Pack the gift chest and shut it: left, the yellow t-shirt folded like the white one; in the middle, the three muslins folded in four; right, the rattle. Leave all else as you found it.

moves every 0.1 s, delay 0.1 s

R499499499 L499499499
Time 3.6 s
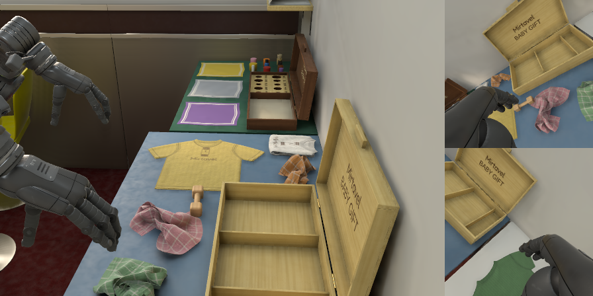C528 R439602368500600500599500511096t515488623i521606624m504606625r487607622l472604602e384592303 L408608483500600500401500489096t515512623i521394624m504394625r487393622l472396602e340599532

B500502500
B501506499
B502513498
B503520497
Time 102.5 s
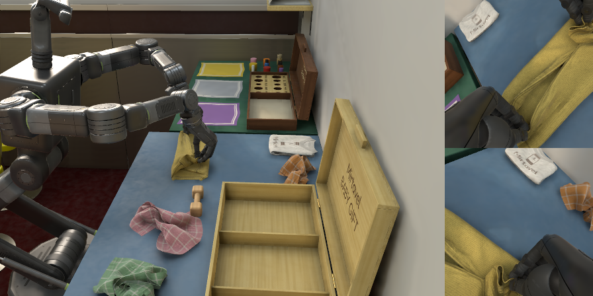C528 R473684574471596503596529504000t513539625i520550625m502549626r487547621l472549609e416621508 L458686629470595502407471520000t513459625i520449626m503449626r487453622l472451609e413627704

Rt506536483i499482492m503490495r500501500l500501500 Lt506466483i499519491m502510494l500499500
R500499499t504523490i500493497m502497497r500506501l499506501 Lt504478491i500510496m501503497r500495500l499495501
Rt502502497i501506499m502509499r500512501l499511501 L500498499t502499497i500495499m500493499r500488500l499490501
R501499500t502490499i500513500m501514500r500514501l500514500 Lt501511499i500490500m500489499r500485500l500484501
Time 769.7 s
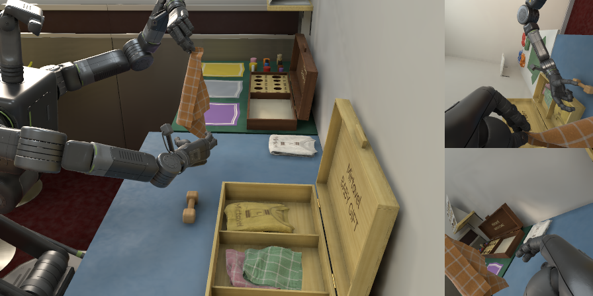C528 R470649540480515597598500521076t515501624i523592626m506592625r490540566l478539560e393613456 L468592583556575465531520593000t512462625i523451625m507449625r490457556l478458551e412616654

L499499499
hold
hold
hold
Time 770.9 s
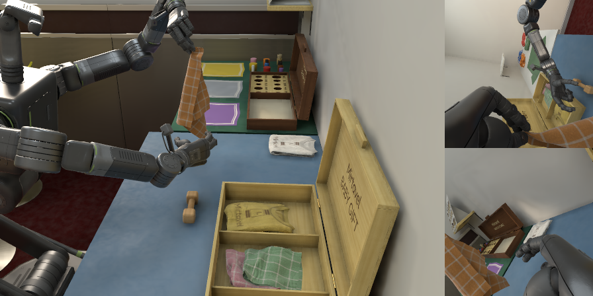C528 R470649540480515597598500521076t515501624i523592626m506592625r490540566l478539560e393613456 L469592583556575465531520593000t512462625i523451625m507449625r490457556l478458551e412616653

hold
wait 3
R500499504500498500500t500506500i500495500m500494500
R501499510500496500500t500511500i500489500m500489500
R503499517500493500500t500512500i500489500m500488500
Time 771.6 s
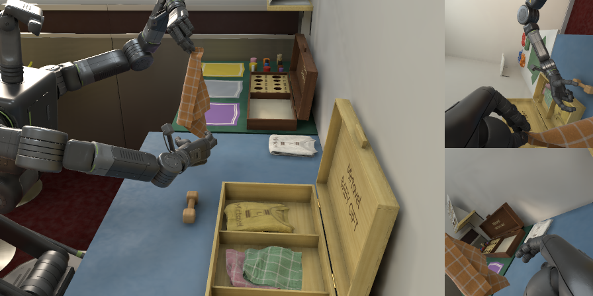C528 R471649541477515596597500523065t515507624i523586626m506586625r490540566l478539560e395613457 L468592583556575465531520593000t512462625i523451625m507449625r490457556l478458551e412616653

R505499522500491501500t500511500i500489500m500488500
R505500528500489501500t500510500i500489500m500489500
R505500531500487500500t500508500i500495500m500495500
R505500531500487500500t500502500i500496500m500497500
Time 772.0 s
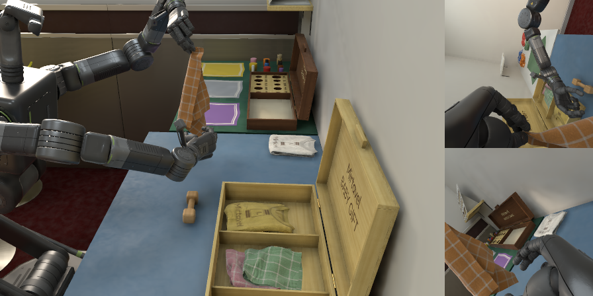C528 R472649551464515592593501536040t515519624i523574626m506573625r490540566l478539560e400614466 L469592583556575465531520593000t512462625i523451625m507449625r490457556l478458551e412616653

R504500530500487500500t500503500
R500500529500487500500t501505499i500495499m500496499r500500499l501500499
R495501528500487500500t500501500i500499500m500499500r500499500l501500500
R491501524500488500500t500499500r500500501
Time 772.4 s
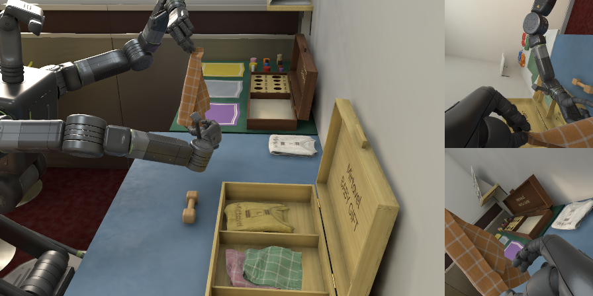C528 R472650565445515582583501556031t515523624i523570625m506570625r490540566l479539559e410620486 L469592583556575465531520593000t512462625i523451625m507449625r490457556l478458551e412616653

R489500520500490500500t500499500r500500501
R490500513501493500500m500501500
R492500508501495499500
hold
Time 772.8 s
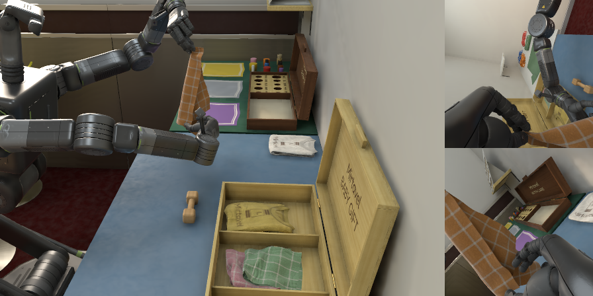C528 R468651571436515575576500565034t515522624i523571626m506571625r490540566l479539560e411623494 L468592584556575465531520593000t512462625i523451625m507449625r490457556l478458551e412616654

R498499501500499500500
hold
hold
hold
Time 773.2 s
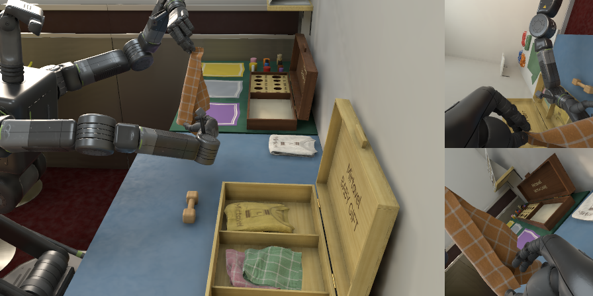C528 R468651571435515574575500566034t515523624i523571626m506571625r490540566l479539560e411624495 L469592583556575465531520593000t512462625i523451625m507449625r490457556l478458551e412616654

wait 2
R498498498
L498498498
R498498498
hold
L499499499
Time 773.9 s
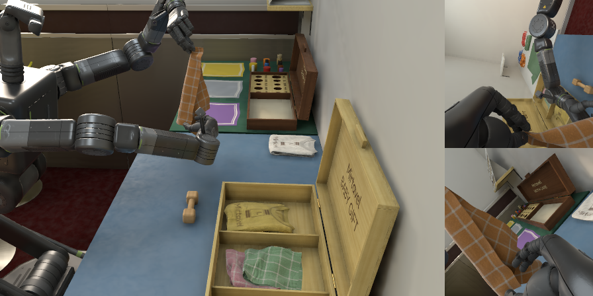C528 R468651571435515574575500566034t515523624i523571626m506571625r490540566l479539560e411623494 L468592583556575465531520593000t512462625i523451625m507449625r490457556l478458551e412616653

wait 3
R499500499
R499502500
R498505500
R496506501
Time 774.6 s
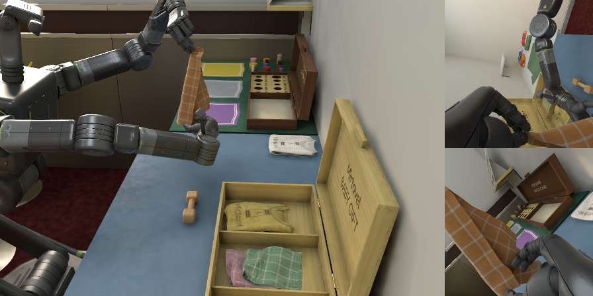C528 R468652571435515574575500566034t515523624i523571626m506571625r490540566l479539560e411624494 L469592583556575465531520593000t512462625i523451625m507449625r490457556l478458551e412616653

R495506501500501499500
R494504501
R492501501500499500500
R489500501
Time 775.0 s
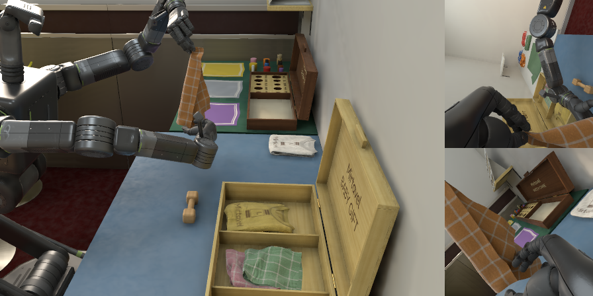C528 R466654572435515575575500566034t515523624i523571626m506571625r490540566l479539560e411624493 L469592583556575465531520593000t512462625i523451625m507449625r490457556l478458551e412616653

R488500501500498500500
R488499501500498499500
R488498501500497500500
R489496501
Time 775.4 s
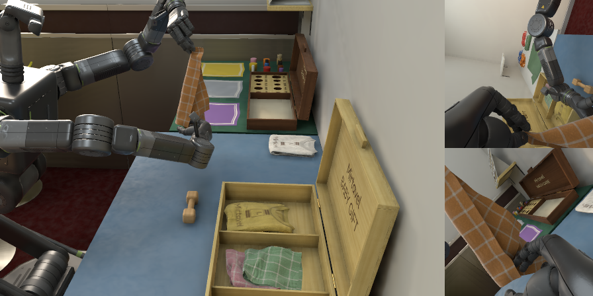C528 R462654573433515572573500568034t515523624i523571626m506571625r490540566l479539560e411622491 L469592583556575465531520593000t512462625i523451625m507449625r490457556l478458551e412616653

R490494500500498500500
R492492498
R495492497
R497493496
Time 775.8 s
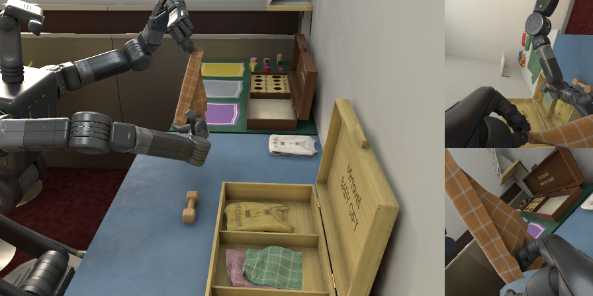C528 R459652572431515571572500569034t515523624i523571626m506571625r490540566l479539560e410619488 L468592583556575465531520593000t512462625i523451625m507449625r490457556l478458551e412616653

R498494496
R498496496
hold
hold
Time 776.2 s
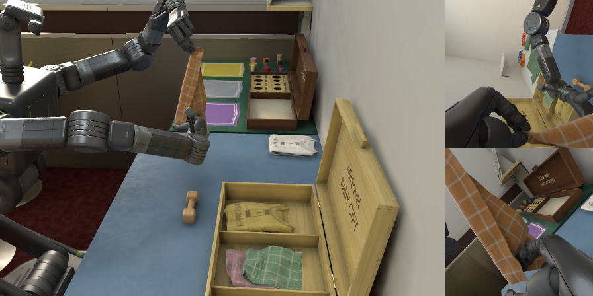C528 R459651571432515571572500569034t515523624i523571626m506571625r490540566l479539560e410618487 L469592583556575465531520593000t512462625i523451625m507449625r490457556l478458551e412616653

hold
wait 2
R499498500t500502500i500497500m500497500
R500498501t500504500i500494500m500495500
R500498501m500495500
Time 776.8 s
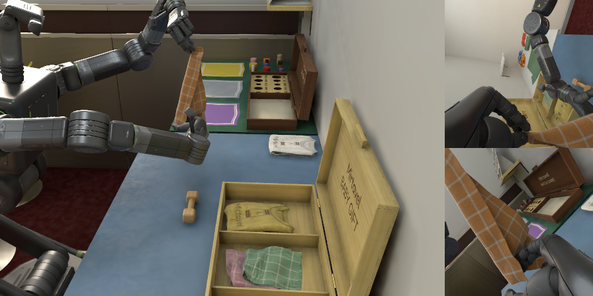C528 R459651571431515571572500569029t515524624i523568626m506569625r490540566l479539560e410618488 L469592583556575465531520593000t512462625i523451625m507449625r490457556l478458551e412616653

R500498501t500504500i500494500m500495500
R500498501t500503500i500494500m500495500
R500498501t500503500i500494500m500495500
R500498501t500503500i500494500m500495500
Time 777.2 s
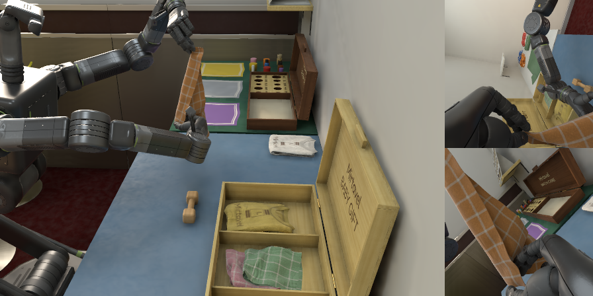C528 R459651572431515571572500569018t515528624i523560626m506562625r490540566l479539560e410618489 L469592583556575465531520593000t512462625i523451625m507449625r490457556l478458551e412616653

R500498501t500504500i500494500m500495500
R500498501t499504500i500494500m500495500
R500498501t499504501i500493500m500495500
R500498501t500504500i500493499m500495500
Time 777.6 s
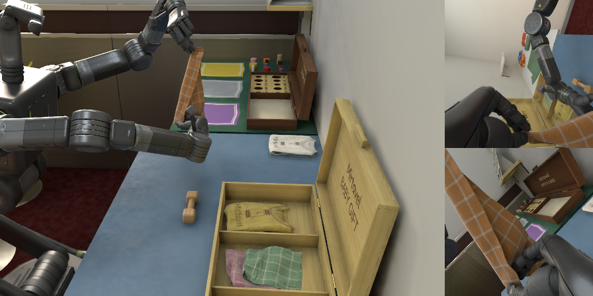C528 R460650573431515571572500569007t515533624i524553626m506556626r490540566l479539560e410619490 L469592583556575465531520593000t512462625i523451625m507449625r490457556l478458551e412616653

R500498501t500505500i500493499m500494500
R500498501t500506500m500494500
Rt500505500m500494500
R499498500t500507499
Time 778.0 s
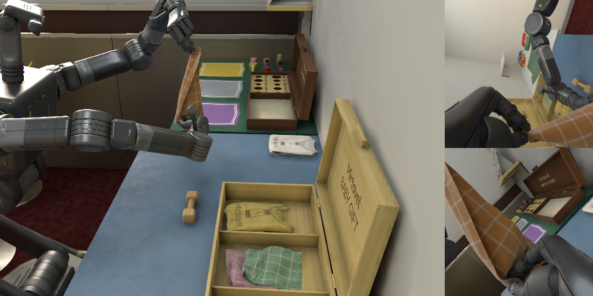C528 R460650574431515571572500569000t514536625i524548625m507549626r490540566l479539560e410619491 L469592583556575465531520593000t512462625i523451625m507449625r490457556l478458551e412616653

Rt501509499
Rt501510497i498496498m499496497r500500499
Rt503522491i496490496m498490494r500500497l500500498
Rt504533484i494485493m498484490l500500497
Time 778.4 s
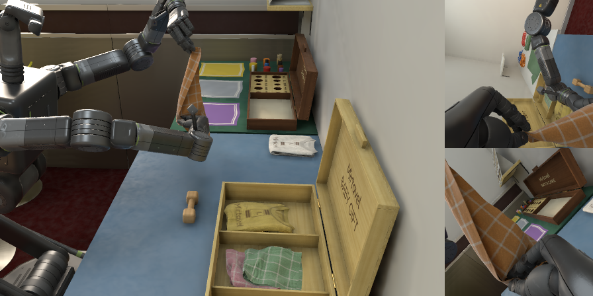C528 R460650574431515571572500569000t514538625i524548625m505547625r490540565l479539559e410619491 L469592583556575465531520593000t512462625i523451625m507449625r490457556l478458551e412616653

Rt506536482i494484492m499485490r500500497
Rr500500497l501501497
Rr500500497
Rr500500497l501501498
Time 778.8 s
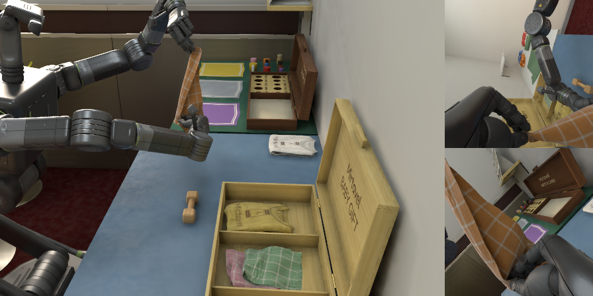C528 R460650574431515571572500569000t514540625i524547625m506547625r490540562l479539556e410619491 L469592583556575465531520593000t512462625i523451625m507449625r490457556l478458551e412616653

Rr500500497l500500498
Rl500500498
Rr500501497l500500498
Rl500501498
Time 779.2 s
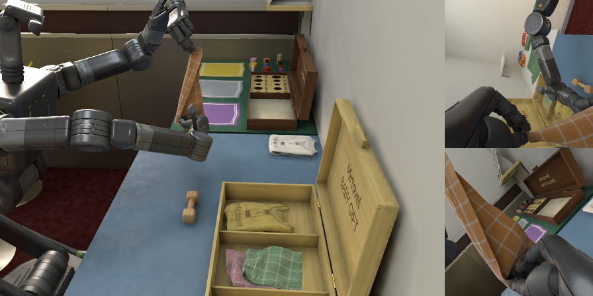C528 R460650574431515571572500569000t514540625i524547625m506547625r490540559l479540553e410619491 L469592583556575465531520593000t512462625i523451625m507449625r490457556l478458551e412616653

hold
Rr499501499l500501499
Rl500501499
Rr500502499
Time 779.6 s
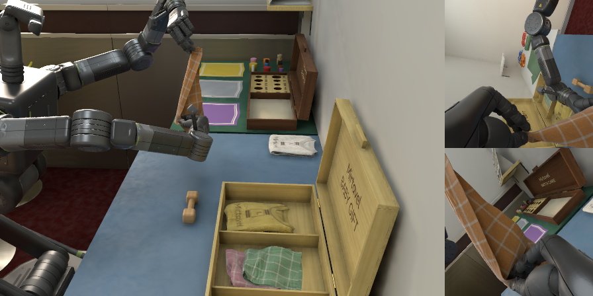C528 R460650574431515571572500569000t514540625i524547625m506547625r490541556l478541551e410619491 L469592583556575465531520593000t512462625i523451625m507449625r490457556l478458551e412616653

hold
hold
hold
R498499499500503499500
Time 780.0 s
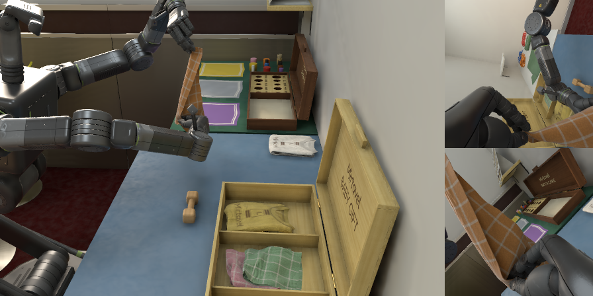C528 R460650574431515571572500569000t514540625i524547625m506547625r490543556l478542551e410619491 L469592583556575465531520593000t512462625i523451625m507449625r490457556l478458551e412616653

R496498498500505499500 L498499499500498500500
R494496496499507498500 L498499499500497500500
R493496494497510498500 L499500499501496500500
R492495493497513497500 L499500499501495501500
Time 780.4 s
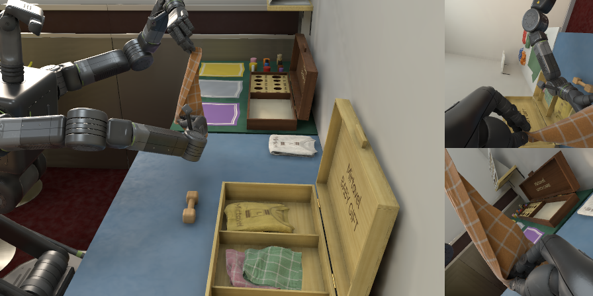C528 R459649573440518578579500561000t514540625i524547625m506547625r490543556l478542551e408614483 L469593583557575467527520594000t512462625i523451625m507449625r490457556l478458551e412616654

R490495493496515497500 L499500499500495501500
R489495493495515497500 L499500499500495501500
R488494494495515497500 L499501500501494501500
R488495494495515498500 L499501500501494502500
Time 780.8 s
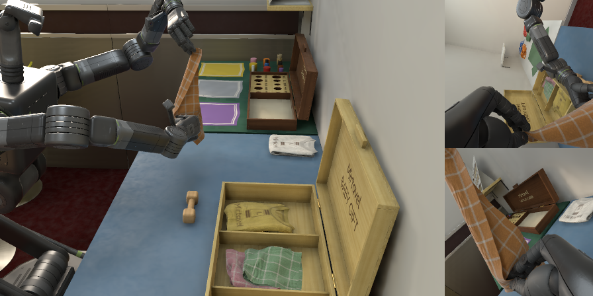C528 R456648571456524586589500546000t514540625i524547625m506547625r490543556l478542551e403608473 L469593583558576471520520596000t512462625i523451625m507449625r490457556l478458551e412616655

R489495494495515498500 L499501500501494502500
R489495495495515498500 L499501500501494502500
R488494495495515498500 L500502501501494502500e497497504
R487495496494515498500 L499502500500494503500
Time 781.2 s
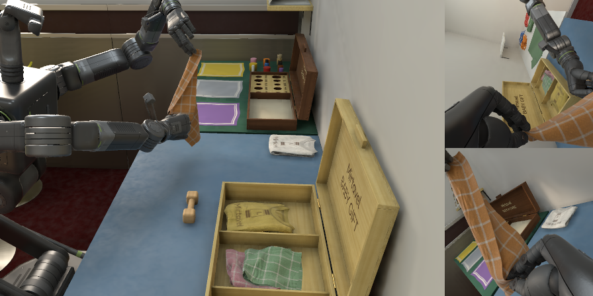C528 R452646569479532592597499522000t514540625i524547625m506547625r490543556l478542551e395610459 L469595584558579479510519598000t512462625i523451625m507449625r490457556l478458551e411615656

R487495495494515498500 L499502500500494504500
R487495495493515499500 L499502500501494504500
R488494495493516499500 L500503501501494504500
R487493496493516499500 L499503501501494505500
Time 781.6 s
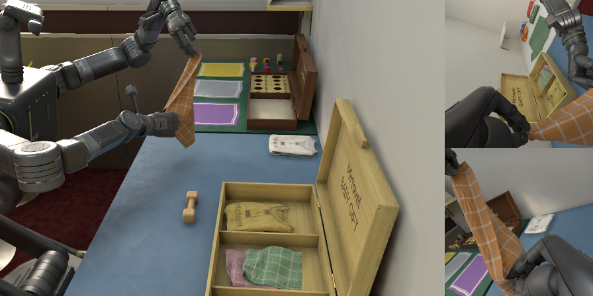C528 R448645567500542591600498500000t514540625i524547625m506547625r490543556l478542551e391623451 L469596584555582484500519598000t513462625i524451625m507449625r490457556l478458551e410614657

R487493496493515499500 L499503502501494506500
R487493497493514499500 L500503502501495506500
R487493498493514500500 L500504501501495506500
R487493498493514501500 L500504501500495507500
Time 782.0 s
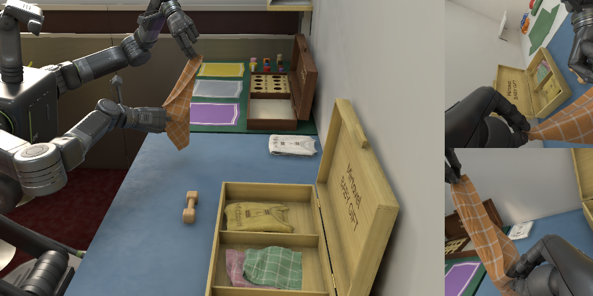C528 R444643565517549585598496482000t514540625i524547625m506547625r490543556l478542551e392623452 L469598586549586489492517598000t513462625i524451625m507449625r490457556l478458551e410613656

R487492497493514502500 L499504501500495507500
R487492498492514503500 L500504502500495507500
R487491498492514503500 L500505502500495507500
R486490498491514503500 L500506502500495507500
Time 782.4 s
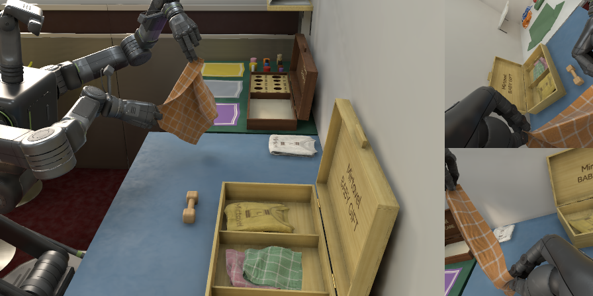C528 R439639564534560573592497460000t514540625i524547625m506547625r490543556l478542551e397614461 L469601586539592492482516597000t513462625i524451625m507449625r490457556l478458551e411612655

R487490498491514503500 L499506502499495507500
R487490499491514504500 L500506502499495508500
R487490499491514505500 L500507502499496509500
R487488499490513505500m498485491 L500508501499496509500
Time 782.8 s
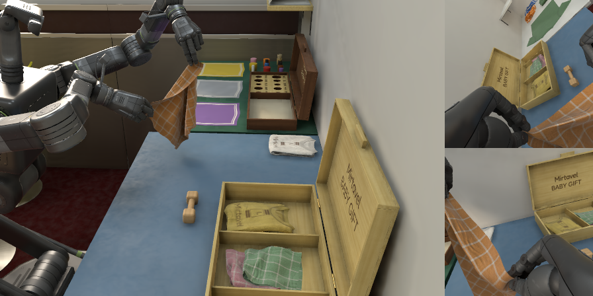C528 R434636562543570557582495443000t514540625i524547625m506547625r490543556l478542551e400603472 L469604588529596493473515595000t513462625i524451625m507449626r490457556l478458551e411613654

R487488499490512505500e500471530 L500508501498496509500
R487488500490512506500e494464528 L499508502498496509500
R487488500491511507500e489463527 L499509502498496509500
R487488500491510507500e487466524 L499510501498497510500
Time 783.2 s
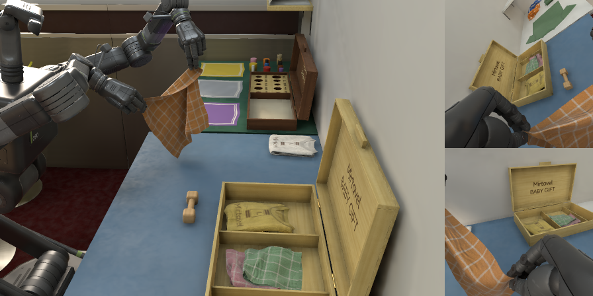C528 R429632562545581538572493431000t514540625i524547625m506546625r490543556l478542551e398589484 L469609589516598492466513593000t513462625i524451625m507449626r490457556l478458551e412614654

R487488499491509508500e485469524 L500510501498497510500
R487488499490509509500e483469522 L499511501497497510500
R487487500491509509500e483473524 L498513501497497511500
R487486501491509509500e482475524 L498514502496497511500
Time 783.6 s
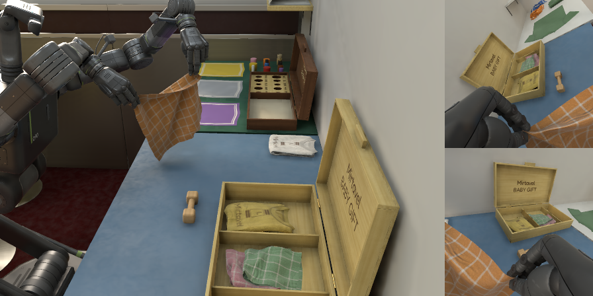C528 R423627561539590521563491423000t515540625i525547625m506546625r490543556l478542551e391576494 L469614589501599488460511591000t513462625i524451625m507449626r490457556l478458551e412616653

R488487500491509510500e482478523 L498515501496497511500
R489488500492508510500e483481521 L498513501496497510500
R490490500494507509500e484484519 L498511500496497509500
R493492500496505506500e487488514 L498508500497498507500
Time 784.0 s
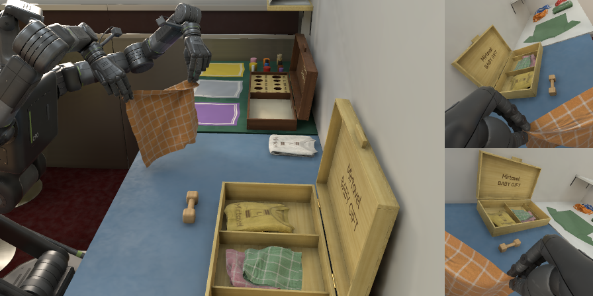C528 R419623561528596506555490417000t515540625i525548625m506546625r490543556l478542551e384567503 L468620590487597482454511588000t513462625i524451625m507449626r490457556l478458551e413621654

R495494500497503504500e490492511 L498506500498499505500
hold
hold
R499499498500500500500
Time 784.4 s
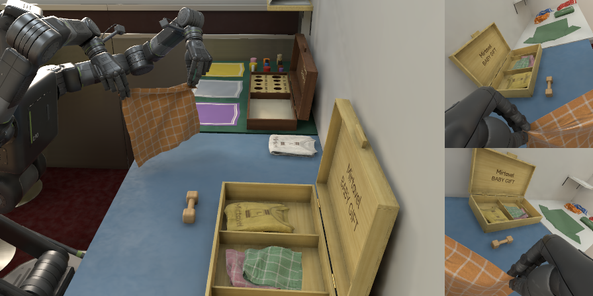C528 R418622561524597503553489416000t515540625i525548625m506546625r490543556l478542551e381565505 L467622590483596480453510588000t513462625i524451625m507449626r490457556l478458551e413622654

L499499499
hold
hold
hold
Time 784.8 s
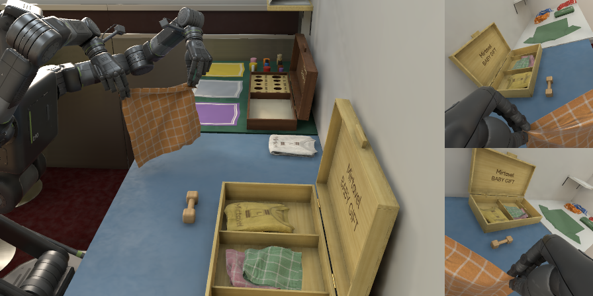C528 R417622561524597503553489416000t515540625i525548625m506546625r490543556l478542551e381565505 L467622590483596480453510588000t513462625i524451625m507449626r490457556l478458551e413622654

hold
hold
hold
hold
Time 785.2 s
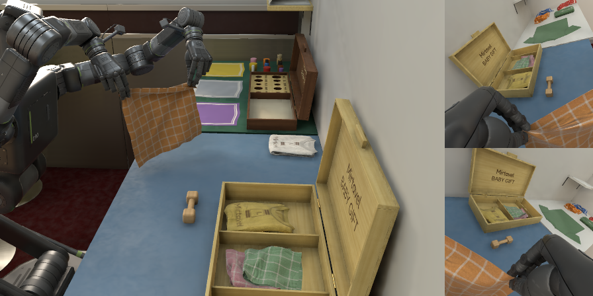C528 R418622561524597503553489416000t515540625i525548625m506546625r490543556l478542551e381565505 L467622590483596480453510588000t513462625i524451625m507449626r490457556l478458551e413622654

hold
hold
hold
hold
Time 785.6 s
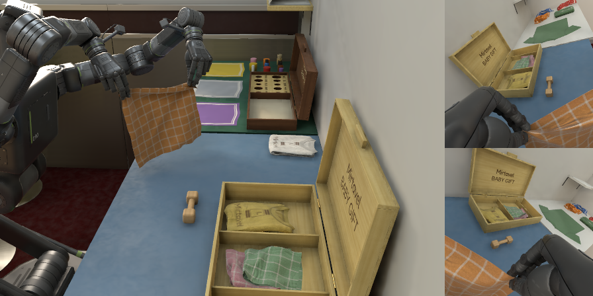C528 R418622561524597503553489416000t515540625i525548625m506546625r490543556l478542551e381565505 L467622590483596480453510588000t513462625i524451625m507449626r490457556l478458551e413622654

hold
hold
hold
hold
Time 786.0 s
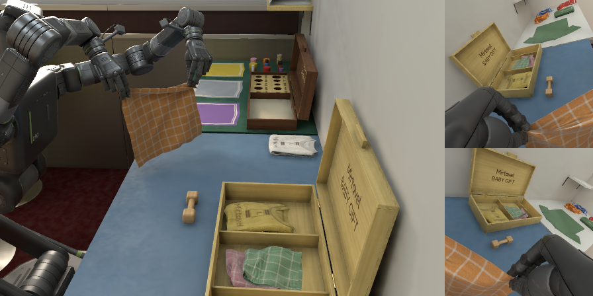C528 R418622561524597503553489416000t515540625i525548625m506546625r490543556l478542551e381565505 L467622590483596480453510588000t513462625i524451625m507449626r490457556l478458551e413622654

hold
hold
hold
hold
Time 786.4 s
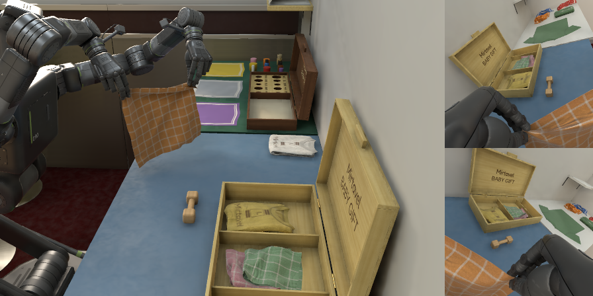C528 R418622561524597503553489416000t515540625i525548625m506546625r490543556l478542551e381565505 L467622590483596480453510588000t513462625i524451625m507449626r490457556l478458551e413622654

hold
hold
hold
hold
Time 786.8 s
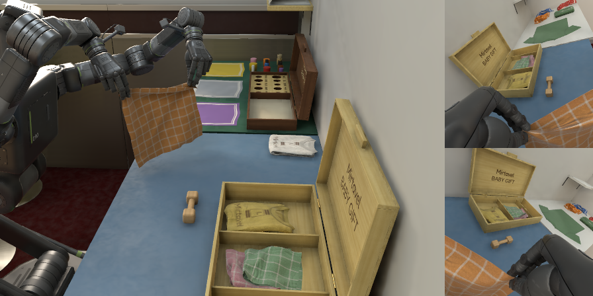C528 R418622561524597503553489416000t515540625i525548625m506546625r490543556l478542551e381565505 L467622590483596480453510588000t513462625i524451625m507449626r490457556l478458551e413622654

hold
hold
hold
hold
L499501499
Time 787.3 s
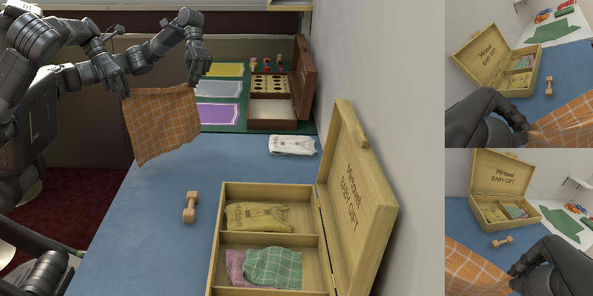C528 R418622561524597503553489416000t515540625i525548625m506546625r490543556l478542551e381565505 L467622590483596480453510588000t513462625i524451625m507449626r490457556l478458551e413622654

L499505499
R499500499500501500500 L499510499
L499513499
R500501499 L499516498
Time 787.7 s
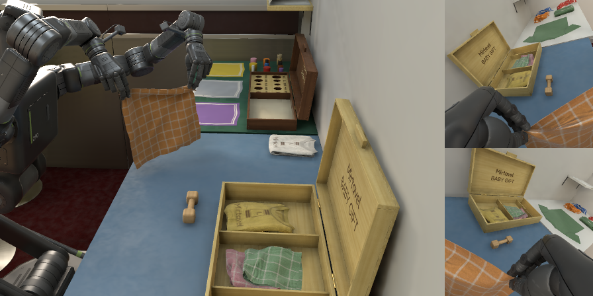C528 R418622561524597502552489415000t515540625i525548625m506546625r490543556l478542551e381565505 L468626590483596480453510588000t513462625i524451625m507449626r490457556l478458551e412625656

R500502498 L499518497
R500504497501500500500 L499518497500499500500e498508505
R501505496 L500517496
R503508493 L502516493501500501500
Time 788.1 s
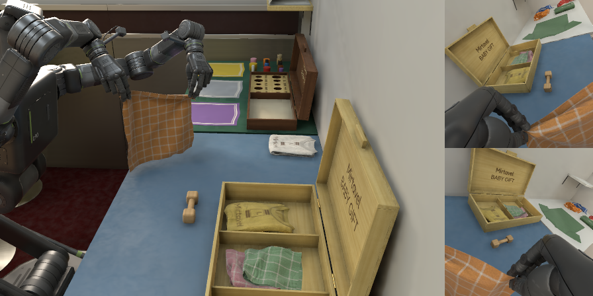C528 R418624561524597503552490415000t515540625i525548625m506546625r490543556l478542551e382566505 L468634589483596479452510587000t513462625i524451625m507449626r490457556l478458551e411629658

R505512489501500500500 L504516489
R506514486501500501500 L506514486501500500500
R507513484502500501500 L507512484502500500500
R508510483502500501500 L507509484502500501500
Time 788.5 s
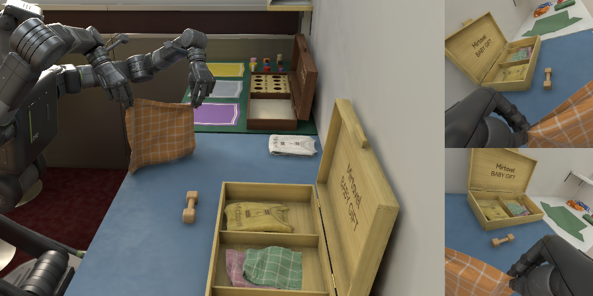C528 R421630556523597505552492415000t515540625i525548625m506546625r490543556l478542551e385568500 L471640584482597482453508588000t513462625i524451625m507449626r490457556l478458551e413631654

R508507482502500501500 L507506484502500501500
R508505482502500501500 L508504484503500501500
R508505481502501502500 L508503484503500501500
R509505481502501502500 L507504484503500501500
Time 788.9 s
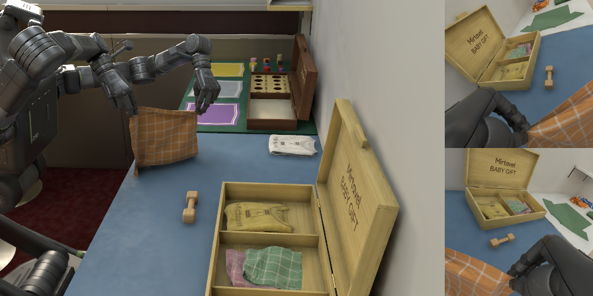C528 R425633548521598508552496415000t515540625i525548625m506546625r490543556l478542551e386571492 L474643578480597485453504588000t513462625i524451625m507449626r490457556l478458551e417630646

R509505482502500501500 L507504484
R508506483 L507505485501499500500
R508507483501500500500 L506507486501499500500
R508508483 L506508486501500500500
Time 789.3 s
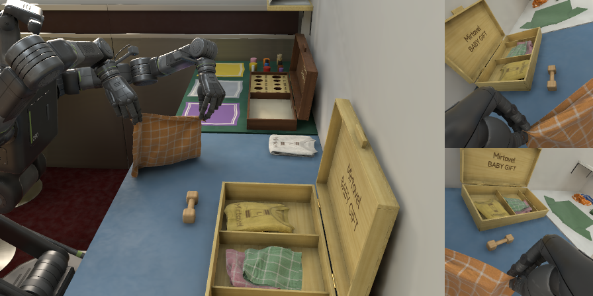C528 R429636541520598510552498415000t515540625i525548625m506546625r490543556l478542551e387574484 L478646572479597487452501588000t513462625i524451625m507449626r490457556l478458551e419629639

R507509484501500500500e500506486 L507509485501500500500
R507510484e500506487 L507510485
R507510485501500500500e501507488 L506510486
R507511485 L506510487501500500500
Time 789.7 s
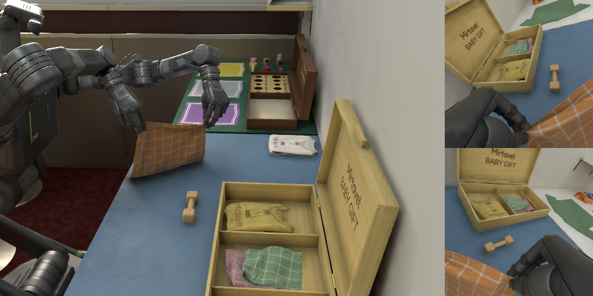C528 R433640535519598511552499415000t515540625i525548625m506546625r490543556l478542551e387577479 L481650566478597488452500588000t513462625i524451625m507449626r490457556l478458551e420630633

R507512485 L506511487
R507512485 L506511487
R507512486 L506512487
R507512487500500500500 L506511487
